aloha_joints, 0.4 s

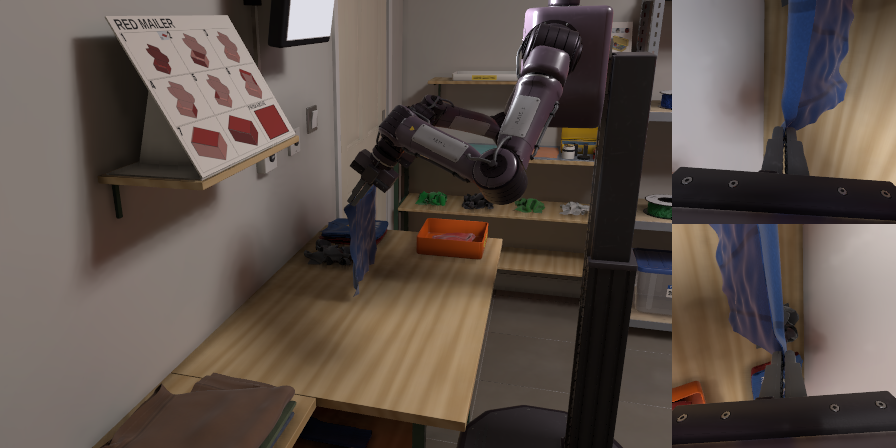R joints 20 21 -37 108 -45 -80 -6, 525 -66 1074, 57 1 -82, 82 4 57, 2. L joints 15 38 -23 113 -62 -64 5, 523 196 1074, 57 1 -82, -82 3 -57, 2. Torso joints 936. Base. Camera 82 1639 1512, 31 -90 -32, -95 -31 -2
[0.258, 0.658, -0.406, 1.974, -1.083, -1.118, 0.095, 0.02, 0.350, 0.365, -0.642, 1.881, -0.793, -1.393, -0.103, 0.02, 0.936, 0.000, 0.000, 0.000]

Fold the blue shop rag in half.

[0.154, 0.831, -0.588, 2.033, -0.676, -1.060, -0.052, 0.01, 0.390, 0.537, -0.901, 1.911, -0.605, -1.306, -0.019, 0.01, 0.936, 0.000, 0.000, 0.000]
